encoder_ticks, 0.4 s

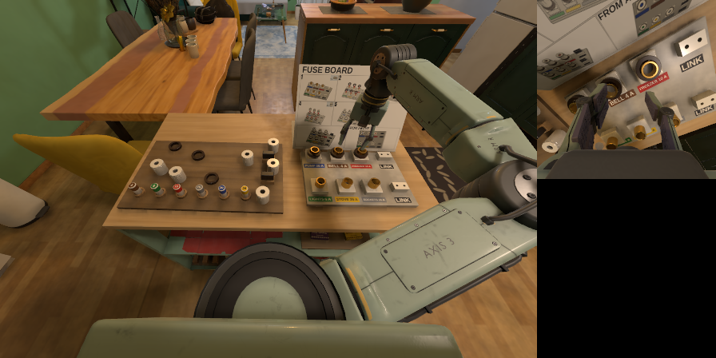R joints 75 103 -86 86 -77 95 -138, 711 -285 112, 0 -1 -100, -49 -87 0, 60. Torso joints 596. Base. Head 1 53. Camera 230 1 537, 60 1 -80, 1 -100 0
2896,3224,1068,3026,1169,3124,475,60,596,0,0,2048,2057,2655

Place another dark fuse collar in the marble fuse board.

2877,3246,1095,3211,1208,3102,602,60,596,0,0,2048,2057,2655
